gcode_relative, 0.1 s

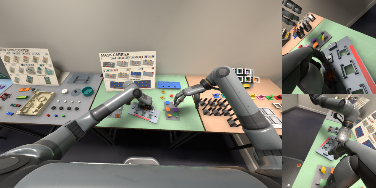R 425 -257 143, -36 5 -93, 20 98 -3, 96, tips 17 -13 122, 29 106 123, 6 107 125, -18 107 121. L 477 -25 11, 0 -1 -100, 12 99 -1, 9, tips 18 -28 108, 25 -63 109, 6 -44 69, -13 -41 61. Base. Camera 126 2 617, 62 2 -78, 3 -100 0

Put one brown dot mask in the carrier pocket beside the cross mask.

T2 G91 G1 X0.0 Y0.0 Z0.0 A0.0 B0.0 C0.0 S8.2
T2 M100 (thumb) 0.0 1.5 0.5
T2 M100 (index) 0.0 -1.5 0.5
